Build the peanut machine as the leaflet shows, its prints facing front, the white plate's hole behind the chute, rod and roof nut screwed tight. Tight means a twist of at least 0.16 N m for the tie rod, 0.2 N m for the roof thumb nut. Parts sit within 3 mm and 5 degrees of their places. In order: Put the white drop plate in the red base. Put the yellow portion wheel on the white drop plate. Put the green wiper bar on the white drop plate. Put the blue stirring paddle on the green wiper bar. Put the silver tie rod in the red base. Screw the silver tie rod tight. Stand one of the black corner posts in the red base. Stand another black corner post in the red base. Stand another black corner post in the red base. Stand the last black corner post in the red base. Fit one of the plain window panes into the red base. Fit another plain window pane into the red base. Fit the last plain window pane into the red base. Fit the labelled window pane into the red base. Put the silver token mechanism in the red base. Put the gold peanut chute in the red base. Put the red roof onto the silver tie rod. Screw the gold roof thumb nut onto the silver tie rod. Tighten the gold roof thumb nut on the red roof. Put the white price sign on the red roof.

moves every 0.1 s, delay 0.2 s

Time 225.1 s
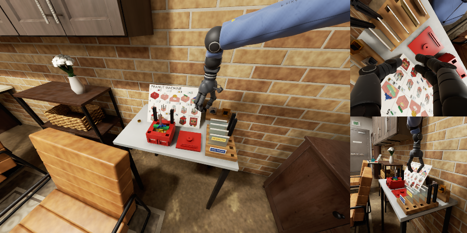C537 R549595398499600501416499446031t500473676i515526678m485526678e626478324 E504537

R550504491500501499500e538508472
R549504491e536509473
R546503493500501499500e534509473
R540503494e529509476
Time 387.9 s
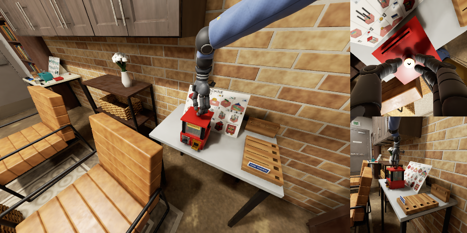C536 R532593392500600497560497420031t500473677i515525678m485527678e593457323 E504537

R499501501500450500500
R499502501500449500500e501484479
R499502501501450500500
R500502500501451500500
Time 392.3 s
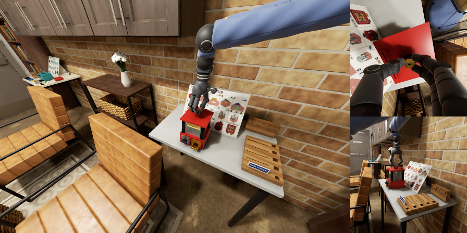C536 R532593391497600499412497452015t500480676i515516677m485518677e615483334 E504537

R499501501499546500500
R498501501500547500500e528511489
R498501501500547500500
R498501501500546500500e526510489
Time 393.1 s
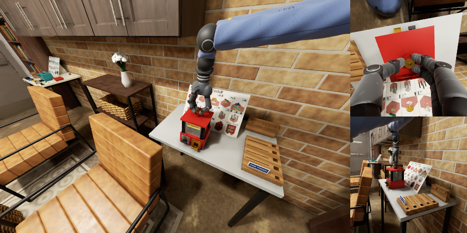C536 R532594390498600503445497584014t500480676i515516677m485518677e616484334 E504537

R499501502500526500500
R500501503500519500500e522504488
R500501502500513500500
Rt500512495i500494497m500492497
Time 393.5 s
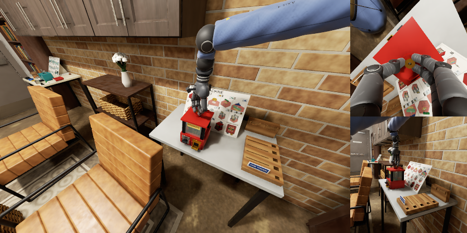C536 R532594391499600503481497598014t500481676i515516677m485519678e616483334 E504537

Rt500513495i500493497m500491497
R500501502499500500500
hold
hold
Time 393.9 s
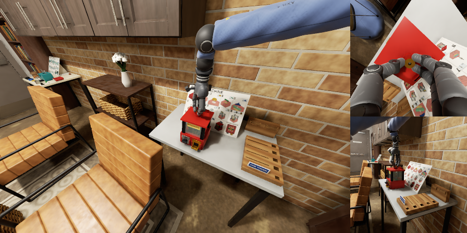C536 R532594391499600503489497599015t500481676i515517677m485519678e616483334 E504537

Rt500508497i500495498m500494498
Rt500501500i500499500m500499500
Rt500499500i500501500m500501500
Rt500498500i500503500m500503500
Rt500497500i500504500m500504500
R500502502500497499500t500495500i500507500m500506500
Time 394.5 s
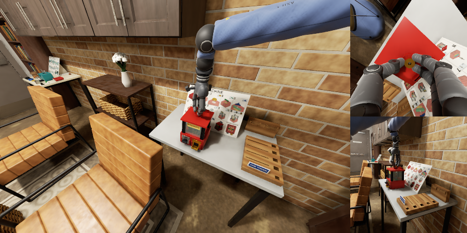C536 R532593391499600503489497599018t500479677i515518678m485520678e616483334 E504537

R500502502500480500500t500495500i500507500m500504500
R499501501500462500500i500505500e523496482
R500501501500455500500i500502500
R499501502500454500500e520494482
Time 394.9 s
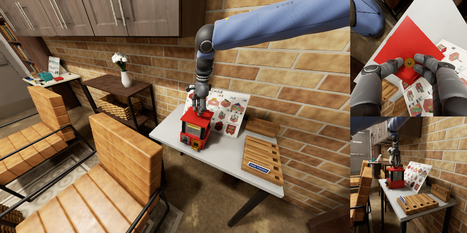C536 R532594391499600503469497595029t500474677i515525678m485526678e616482333 E504537

R500501502500453500500
R500501502500453500500e519493482
R500502503499454500500
R500501503499454500500e516493483
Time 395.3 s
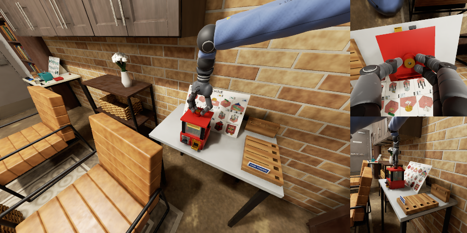C536 R532593391497600502414497551031t500473677i515526678m485526678e614478331 E504537

R500501504500454501500
R500501503500453501500e515491483
R500501503500453500500
R498501503500454500500e509489484
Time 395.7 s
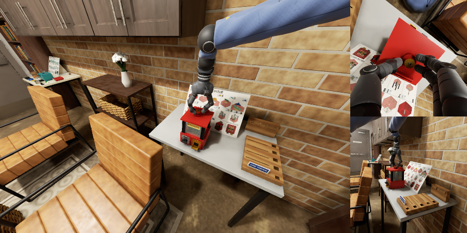C536 R533593391496600499402496483031t500473677i515526678m485526678e612474330 E504537

R498502503500454500500
R498501503500453500500e509488484
R499501502500452500500
R498501502500452500500e508487484
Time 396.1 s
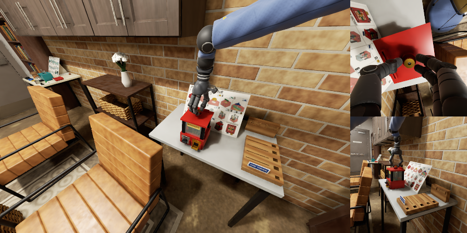C536 R532593392498600498437497422031t500473677i515526678m485526678e606469328 E504537

R498501502500452500500
R499502502500452500500e506485482
R499502502500451500500
R498501501500451500500
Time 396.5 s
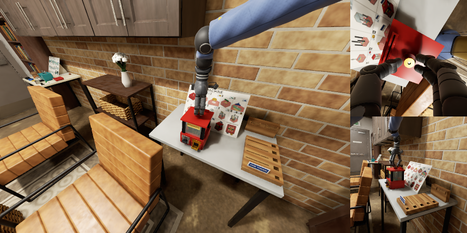C536 R532594392500600497515497401031t500473677i515526678m485526678e599463326 E504537

R499501501500452500500e506485481
R499501501500452501500
R499501501500451501500e506485480
R499501501500450500500
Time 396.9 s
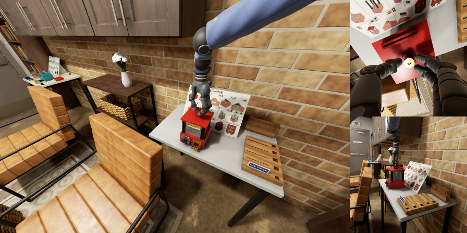C536 R532593392502600498578497438031t500473677i515526678m485526678e593457323 E504537

R499501501500449500500
R499502501500449500500e506485479
R500501501500450500500
R500501501499452500500
